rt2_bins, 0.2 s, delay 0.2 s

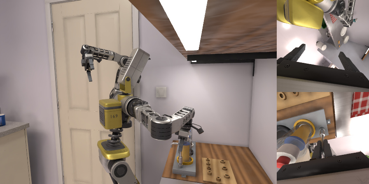R 227 -351 141, -13 12 -98, -67 -75 0, 9. L -170 33 558, 2 -64 -76, -1 -77 64, 110. Base. Camera -388 -1147 586, 41 90 -12, 91 -42 -2

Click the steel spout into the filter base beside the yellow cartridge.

0 128 128 122 128 128 128 255 128 128 128 128 128 128 0 128 128 128
